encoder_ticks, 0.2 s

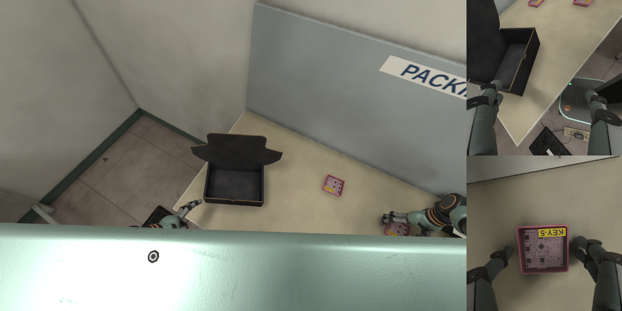R joints -10 50 52 63 -66 -91, 240 -636 818, -12 8 -99, 54 84 0, 97, tips 0 -58 145, 12 57 147, -12 56 147. L joints -51 8 128 45 -60 -5, 215 121 937, 30 -58 -76, -95 -17 -25, 126, tips 0 75 145, 12 -74 147, -12 -74 146. Torso joints 886. Base. Head 2 62. Camera 115 0 1629, 47 2 -88, 3 -100 0
1938,2618,2635,2759,1294,1008,97,0,-58,145,12,57,147,-12,56,147,1473,2140,3508,2561,1369,1991,126,0,75,145,12,-74,147,-12,-74,146,886,0,0,2048,2069,2754

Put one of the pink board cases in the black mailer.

1937,2619,2636,2759,1294,1010,90,0,-52,145,12,53,147,-12,52,147,1473,2140,3508,2561,1369,1991,126,0,75,146,12,-74,146,-12,-74,146,886,0,0,2048,2069,2754
